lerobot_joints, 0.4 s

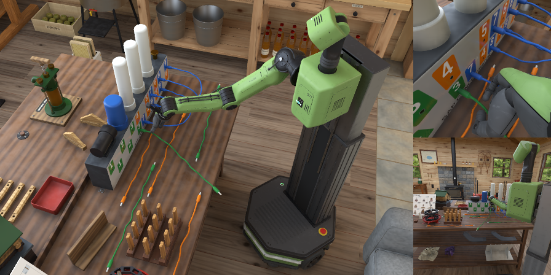R joints 31 27 73 -94 125, 590 -452 877, 54 5 -84, -52 -76 -38, 10, tips 18 30 106, 17 67 108, 7 43 74, -10 40 66. Torso joints 726. Base. Camera 1040 775 2345, -34 -55 -76, -85 52 0
{"j1.pos": 31.2, "j2.pos": 26.7, "j3.pos": 72.6, "j4.pos": -94.0, "j5.pos": 124.6, "grip.pos": 11, "thumb_x.pos": 17.6, "thumb_y.pos": 29.9, "thumb_z.pos": 105.9, "index_x.pos": 17.4, "index_y.pos": 66.8, "index_z.pos": 108.0, "middle_x.pos": 6.6, "middle_y.pos": 43.4, "middle_z.pos": 74.4, "ring_x.pos": -10.0, "ring_y.pos": 40.2, "ring_z.pos": 65.7, "t1.pos": 726.3, "forward.pos": 0.0, "left.pos": 0.0, "turn_left.pos": 0.0}

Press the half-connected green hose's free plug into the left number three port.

{"j1.pos": 25.4, "j2.pos": 25.5, "j3.pos": 83.8, "j4.pos": -90.0, "j5.pos": 104.0, "grip.pos": 9, "thumb_x.pos": 17.6, "thumb_y.pos": 30.0, "thumb_z.pos": 105.9, "index_x.pos": 17.4, "index_y.pos": 63.8, "index_z.pos": 108.1, "middle_x.pos": 6.6, "middle_y.pos": 43.4, "middle_z.pos": 74.5, "ring_x.pos": -9.9, "ring_y.pos": 40.3, "ring_z.pos": 65.6, "t1.pos": 726.3, "forward.pos": 0.4, "left.pos": 0.0, "turn_left.pos": 0.0}
